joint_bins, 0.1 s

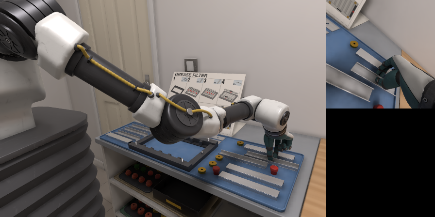R joints 28 38 52 42 -51 -15, 515 -580 871, 0 0 -100, 98 -19 0, 6, tips 15 36 124, 23 57 125, 6 57 125, -10 40 67, -21 39 60. Torso joints 441. Base. Camera -228 -594 1284, 82 49 -30, 49 -87 -7

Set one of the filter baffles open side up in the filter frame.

128 128 128 128 128 128 10 128 130 128 128 126 128 128 126 128 128 128 128 128 128 128 128 128 128 128
